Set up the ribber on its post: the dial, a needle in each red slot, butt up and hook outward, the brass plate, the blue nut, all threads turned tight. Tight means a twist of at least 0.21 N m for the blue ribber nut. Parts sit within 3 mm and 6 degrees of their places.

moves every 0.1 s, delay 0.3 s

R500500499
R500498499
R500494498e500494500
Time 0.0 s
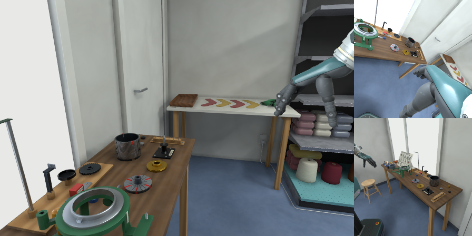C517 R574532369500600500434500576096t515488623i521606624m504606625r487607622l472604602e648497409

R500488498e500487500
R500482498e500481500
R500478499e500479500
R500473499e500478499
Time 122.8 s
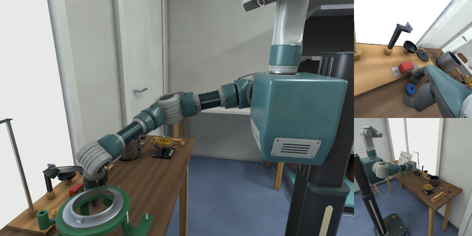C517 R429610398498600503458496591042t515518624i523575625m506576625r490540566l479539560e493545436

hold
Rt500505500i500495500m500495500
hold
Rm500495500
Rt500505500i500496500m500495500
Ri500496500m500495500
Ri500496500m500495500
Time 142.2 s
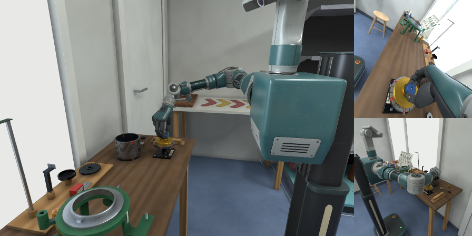C517 R485589484499600497441497419021t515528624i524564625m507566625r490543556l478542551e576526520

hold
hold
R501498499500500501500
hold
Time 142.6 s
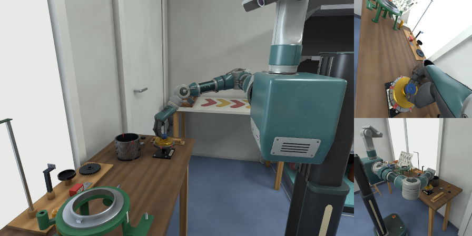C517 R485589484497600497416496446021t515529624i524565625m507566625r490543556l478542551e583528519

Rt503515496i499493498m499492497
Rt500501500i500499500m500499500
Rt500499500i500501500m500501500
R501499498500499500500t500499500i500501500m500502500
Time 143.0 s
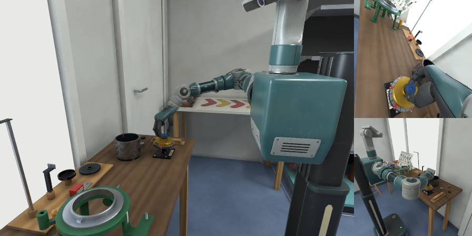C517 R485589484497600497416496446021t516528624i524565625m507566625r490543556l478542551e583528519

R501499498500497500500t500499500i500502500m500502500
R501499499500492500500t500498500i500502500m500502500
R500499499500483500500t500493500i500506500m500506500r500499502l500499502
R500500499500469500500t500495500m500505500r500498506l500499503
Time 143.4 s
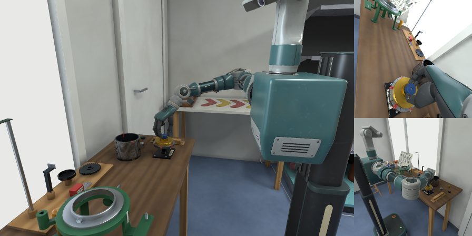C517 R485589484497600497416496445026t516526625i524567626m506568626r490543556l478542551e583528519

R500500499500458500500r500499504l501497504
R500500499500450501500r500498504l501499505
R501499498500445501500r500499505e448492494
R501499498500443500500l500500503
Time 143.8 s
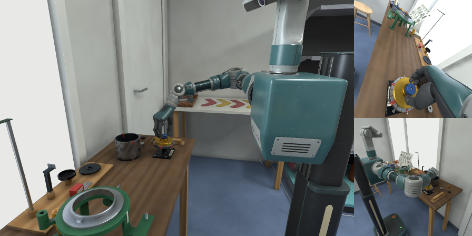C517 R485589484498600496438496422037t516521625i524572626m507573626r490541559l478540553e578527520

R500498499500443500500
R501500499500443500500r500500502l500500502
R501500499500443500500e452495481
R501500499500443500500
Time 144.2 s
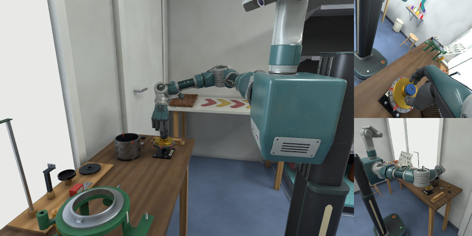C517 R485589484501600495511495401038t516520625i524573626m507573626r490540565l479539558e559524518

R500499499501444500500t499501500
R501500500501444500500
R501500500501443501500e476488484
R501500500501443501500e482482486
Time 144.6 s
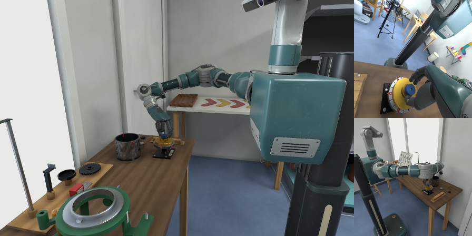C517 R485589483504600496580495440038t516520625i524573626m507573626r490540566l479539560e539522511

R500499499501443501500
R501499499501443500500e496487495
R501499499501444500500
R501499499500444501500
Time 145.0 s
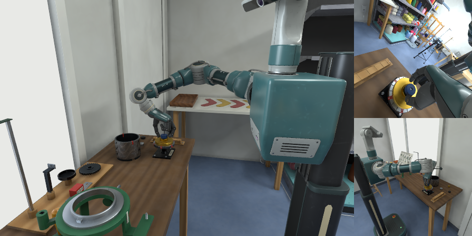C517 R485589484505600500599496516037t515521625i524573626m507573626r490540566l479539560e529518505

R501500499500444501500
R501500499500444500500
R501499499500444500500
R501499499500444500500
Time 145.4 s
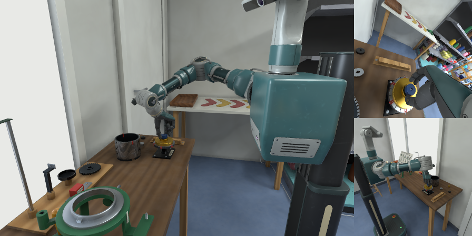C517 R485589484503600503555496583037t515521625i524573626m507573626r490540566l479539560e530513504

R501500498500444501500e553513526
R501500498500444501500e563524526
R501500499500444501500e572530523
R501499500500445501500
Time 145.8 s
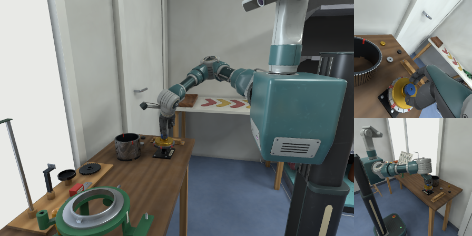C517 R485589484500600504478496597037t515521625i524573626m507573626r490540566l479539560e542512511

R501499501500447501500
R501499500500452501500
R501500500499457501500
R500500500499464501500
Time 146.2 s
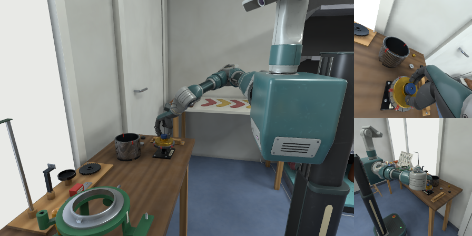C517 R485589483497600502415497552037t515521625i524573626m507573626r490540566l479539560e568522519

R499499501499474501500
R499499500499485501500
R500499500500494500500
R501499499
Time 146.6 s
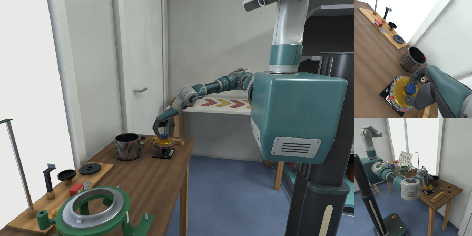C517 R485589483496600500400496496037t515521625i524573626m507573626r490540566l479539560e584528519

R501499499500500500500
hold
hold
hold
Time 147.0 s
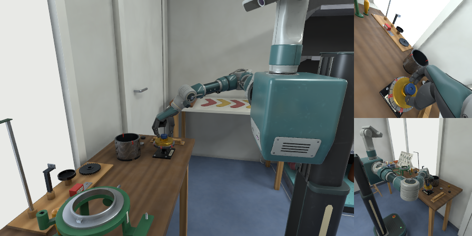C517 R485589484496600500401496487037t515521625i524573626m507573626r490540566l479539560e585528519

Rt500506500i499494500m500494500
R501500498
Rt500506500i500494500m500494500
R501500499500501500500t500506499i500494499m500493499
Rt500501499i500499499m500493499
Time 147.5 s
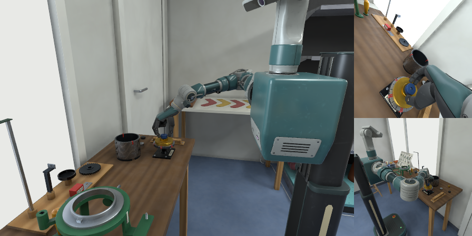C517 R485589484496600499401496487031t515524625i524570626m507571626r490540566l479539560e586528519

Rt501506498i499496499m500497498
R501500499501501500500t502516496i499492498m499494497r500501498l500500498
R501499499500502500500t502524493i499488497m499490496r500500497
R501499498500505500500t502519495i499490498m499492497l501500497
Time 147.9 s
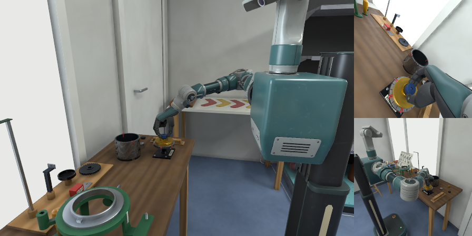C517 R485589484496600499401496488025t515526625i524567625m507566626r490540566l479539560e586528519

R501499499500511500500m500492497r500500497
R501500498501523500500t503518494i498490497r500500497l501501498
R501499499500534500500t503519494i498489497m500491497r500500497l500500498
R500499499500542500500t503521493i498488496m500490496r500500497l500500498
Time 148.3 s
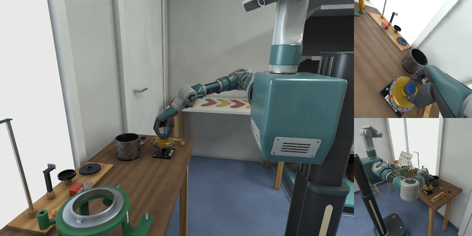C517 R485589484496600500400496494022t514529624i524566626m506565625r490540563l479539557e585528519

R500500499500549500500t503523493i498487496m500489496r500500497l500500498e455493500
R500499499500555500500t503525491i498486495m499489495l500501498
R500499499500557500500r499501498l500501498
R499499499501557499500l500501498e433491484
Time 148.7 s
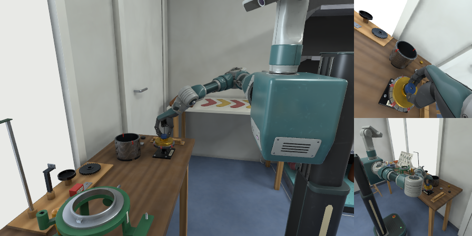C517 R485589484497600502409496542021t515529624i524566626m507565625r491540560l479540555e578526520

R500499500501557499500m500490496r500501498
R500499500501557499500e449490480
R500499500500557499500e455479477
R500499500500558499500t506526491i497488496r499502499l500501499e461474476
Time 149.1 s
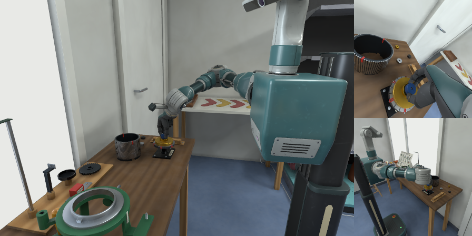C517 R485589484499600504468496595021t513528624i524565625m506564625r490541557l478541552e553523516

R501499500500558499500e471481480
R501499500500558499500e480489485
R501499500500557500500
R501499500500557500500
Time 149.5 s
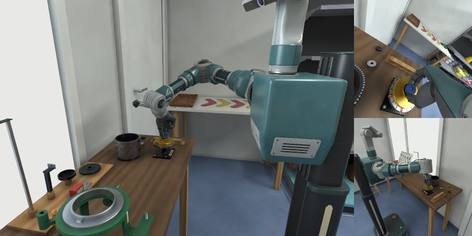C517 R485589484502600504546496588021t513528624i524564625m506564625r490542556l478542551e533516507

R502499500499558500500e500509502
R502499500499558500500
R502499500499558500500
R502499500499557500500
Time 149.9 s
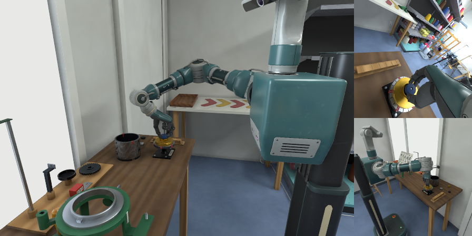C517 R484589484504600502596495527021t513528624i523565625m506564625r490543556l478542551e528516503

R502499499499557500500
R502499499499558500500
R502499499499558501500
R502499499499558501500
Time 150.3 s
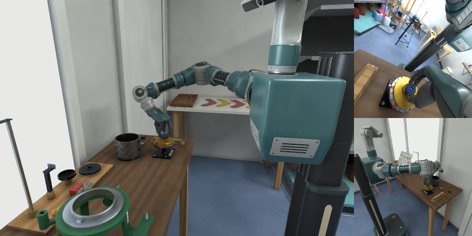C517 R484589484504600499586496449021t513528624i523565625m506564625r490543556l478542551e533519507

R502499499499558501500t507526491
R502499499499558500500
R502499499499558501500
R502499499500555501500
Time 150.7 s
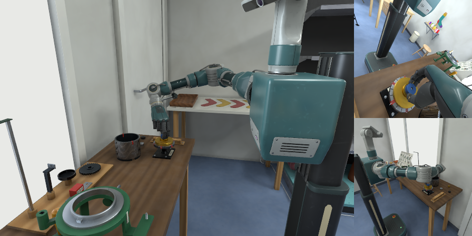C517 R485590484501600497522497403021t513528624i523565625m506564625r490543556l478542551e550522515

R502498499500551501500
R502498498499545501500
R501498498499533502500
R501498498499521502500
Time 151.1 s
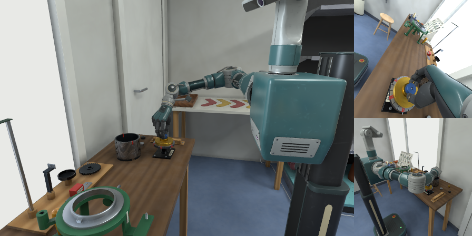C517 R485590484499600498446498416021t514529624i523565625m506565625r490543556l478542551e572525520

R501498498499511501500
hold
hold
hold
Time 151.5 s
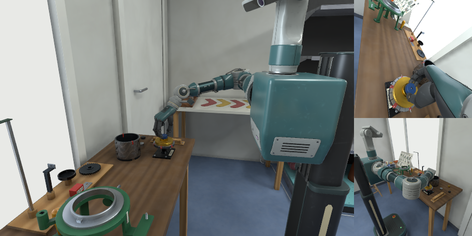C517 R485590484497600498417496445021t514529624i523566625m506565625r490543556l478542551e583528520

Rt503513496i499493498m500495498
Rt500499500i500499500m500499500
R501498498500499501500i500501500m500501500
R501498498500498501500t500499500i500502500m500501500
R501499499500494500500t500499500i500502500m500502500
R500499499499488500500t501498500i500502500m500503500
R500499499499475500500t501494500i500505500m500506500r500499504l500498503
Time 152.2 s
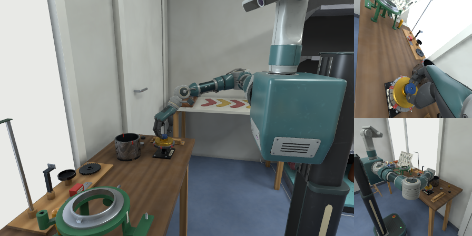C517 R485589484497600498416496446024t514527624i524567625m506566625r490543556l478542551e583528519

R500499499500462501500m500507500l500499503
R500499499500452501500i500503500m500504500r500498507l501498505
R500499499500447500500m501500500e452492496
R500499499500444500500m500499500r500500504l500500503
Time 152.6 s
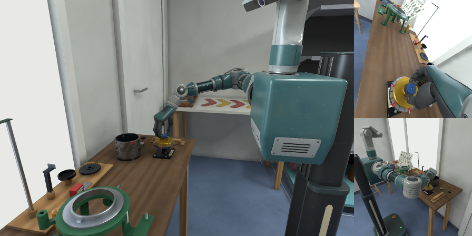C517 R485589484498600497428496431031t514524624i524570625m506570625r490542556l478542551e580527520

R500499498500443500500m500499500r500500502l500500503e442492487
R500500498500443500500r500500502l500500502
R500499500500444500500
R501499500500444500500r500500502l501500501
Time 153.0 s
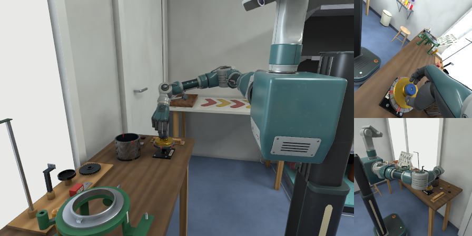C517 R485589484500600496493496400037t514521624i524573625m507573625r490541563l478540556e561524518

R501500500501443500500
R501500499501443500500e466494481
R500500499501443500500l500499501
R500499499501443501500e479485485
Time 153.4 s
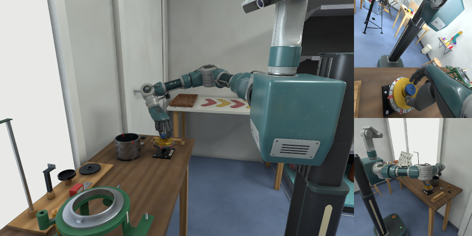C517 R485589484503600496567495426037t514520624i524573625m506573625r490541565l478540559e541522512

R501499500501444501500e486481488
R501498500501444501500
R501500500501444500500
R501500499501443500500
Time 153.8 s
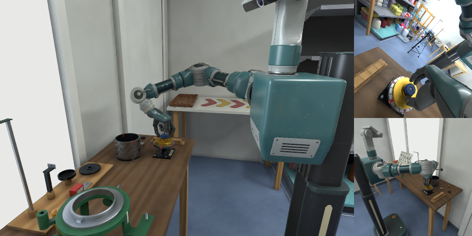C517 R485589483505600499600495499037t514520624i524573625m506573625r490541566l479539560e529519505

R501500499500444500500e513491507
R501499499500444500500
R501499499500444500500
R501499498500444501500
